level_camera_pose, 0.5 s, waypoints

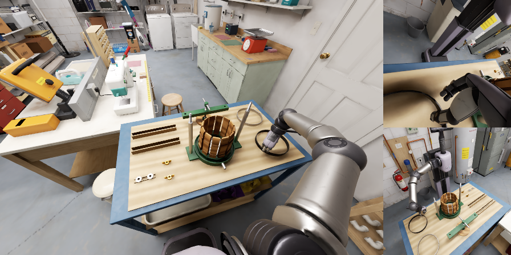R 401 587 386, 17 97 17, -69 24 -68, 29, tips 11 7 105, 17 48 105, 3 48 105, -8 34 56. Base. Head -16 47. Camera 1499, 0 73 68, 100 0 0
R600647346517597517431524432029t500500500i500500500m500500500r500500500 B500500500 E500500

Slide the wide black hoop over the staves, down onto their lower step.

R600648346517597518432524430023t502502500i500490496m500494497r500501500
